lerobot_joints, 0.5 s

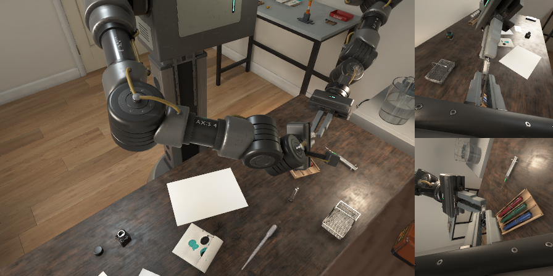R joints 76 18 -94 78 -33 34 -63, 520 71 177, -28 85 -45, 53 -26 -81, 9. L joints 73 54 -110 117 0 -4 -120, 501 125 160, 36 -82 -43, -93 -36 -10, 11. Torso joints 734. Base. Camera 823 -438 707, -60 37 -71, 52 85 0
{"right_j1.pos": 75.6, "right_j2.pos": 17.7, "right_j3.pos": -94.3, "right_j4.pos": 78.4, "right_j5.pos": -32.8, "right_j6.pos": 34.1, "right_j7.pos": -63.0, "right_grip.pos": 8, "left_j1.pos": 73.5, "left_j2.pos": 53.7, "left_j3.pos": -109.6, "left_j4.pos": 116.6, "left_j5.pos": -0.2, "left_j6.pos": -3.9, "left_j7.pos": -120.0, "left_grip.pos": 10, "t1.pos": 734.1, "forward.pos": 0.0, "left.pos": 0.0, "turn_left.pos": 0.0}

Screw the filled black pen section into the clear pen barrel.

{"right_j1.pos": 70.2, "right_j2.pos": 16.5, "right_j3.pos": -81.9, "right_j4.pos": 75.8, "right_j5.pos": -46.9, "right_j6.pos": 30.3, "right_j7.pos": -8.5, "right_grip.pos": 0, "left_j1.pos": 73.4, "left_j2.pos": 53.6, "left_j3.pos": -109.6, "left_j4.pos": 116.5, "left_j5.pos": -0.1, "left_j6.pos": -4.0, "left_j7.pos": -119.9, "left_grip.pos": 0, "t1.pos": 734.3, "forward.pos": 0.0, "left.pos": 0.0, "turn_left.pos": 0.0}
